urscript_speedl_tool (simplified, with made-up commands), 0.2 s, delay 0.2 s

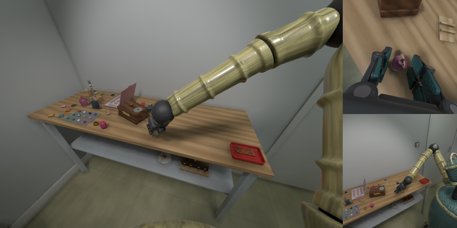R -87 417 465, -26 81 53, 90 -1 44, 45. Head -2 35. Camera 468, 0 57 82, 100 0 0

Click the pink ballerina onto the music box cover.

speedl(in_tool([0.002, 0.003, 0.023, 0.00, 0.00, 0.00]), a=5)
rq_move(154)
set_head([0.00, 0.00])
